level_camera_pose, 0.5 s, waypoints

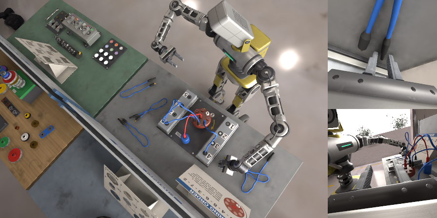R -104 1240 789, 70 -5 -71, -71 0 -70, 51. L 126 1520 185, -44 88 18, -36 1 -93, 24. Base. Camera 1539, -15 92 35, 99 16 0
R474810447570495429429500430051 L532880296456588518464501407024 B500500500

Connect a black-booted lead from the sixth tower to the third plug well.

L533880295456588518464501407029
